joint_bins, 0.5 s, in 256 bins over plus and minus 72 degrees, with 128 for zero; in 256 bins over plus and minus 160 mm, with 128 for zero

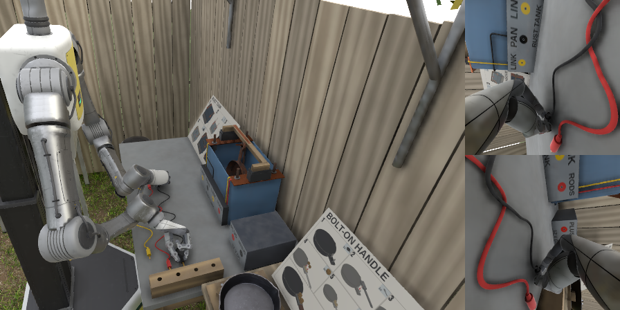R joints 0 43 -63 99 -34 -83 61, 392 -381 14, 2 -71 -70, 100 2 0, 1, tips 17 39 135, 17 64 137, 7 47 80, -11 43 71. L joints 11 5 -74 78 -38 -103 58, 394 70 15, 1 71 -70, -100 1 0, 2, tips 16 -36 136, 17 -61 137, 7 -47 80, -11 -44 71. Torso joints 859. Base. Camera 216 -1111 918, 36 77 -52, 93 -37 9

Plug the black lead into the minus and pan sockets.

127 130 130 135 129 125 124 0 131 148 115 133 109 114 128 128 125 128 128 124 128 129 129 135 127 124 124 0 132 101 112 135 155 110 129 128 123 128 128 124 128 128 128 128
